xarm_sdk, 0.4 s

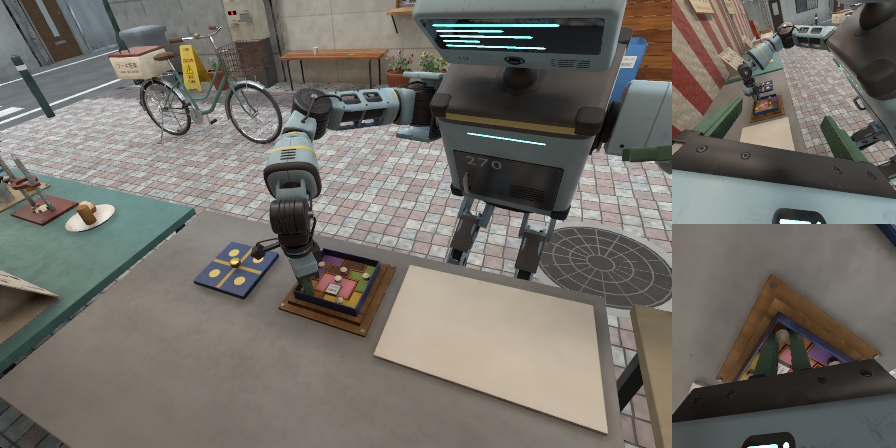R 620 -281 38, 1 0 -100, -56 -83 -1, 17. L 338 225 347, 11 -97 -23, -90 0 -43, 110. Camera 1006 155 651, -61 -51 -61, -57 81 -11
right.set_servo_cartesian([620.0, -280.9, 38.3, -179.5, -0.2, -34.0])
right.set_gripper_position(128)
left.set_servo_cartesian([337.6, 224.8, 346.7, -118.0, -60.9, -148.7])
left.set_gripper_position(850)

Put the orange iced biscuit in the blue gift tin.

right.set_servo_cartesian([619.1, -279.7, 43.3, -179.8, 0.1, -33.9])
right.set_gripper_position(243)
left.set_servo_cartesian([337.7, 224.8, 346.7, -118.0, -60.9, -148.7])
